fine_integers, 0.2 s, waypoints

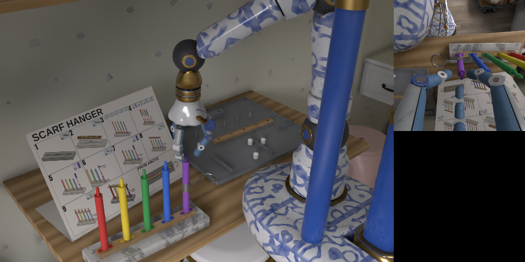R 257 277 232, 1 3 -100, 51 86 3, 33, tips 0 -25 147, 21 12 147, -21 12 146. Base. Camera -531 822 834, 70 -51 -49, -59 -81 0
25733,27662,23193,8282,30226,446,3322,0,-2478,14686,2140,1240,14650,-2087,1248,14635,0,0,0

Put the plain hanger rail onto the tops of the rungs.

27134,25454,25445,9066,30051,402,5310,0,-3515,14687,3012,1727,14650,-3061,1734,14636,0,8,0
